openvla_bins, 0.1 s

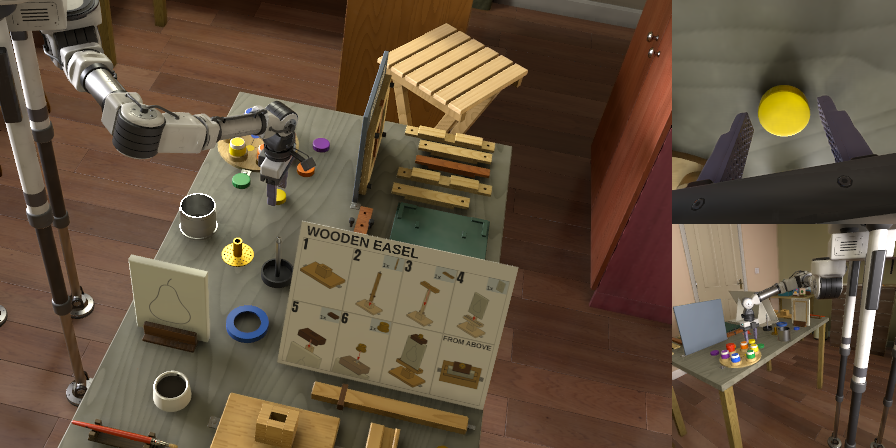R -143 -78 2082, -7 71 70, -32 65 -69, 58. Base. Camera 1452, 8 -70 -71

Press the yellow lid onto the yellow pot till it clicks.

128 129 129 128 128 128 135 128 128 128
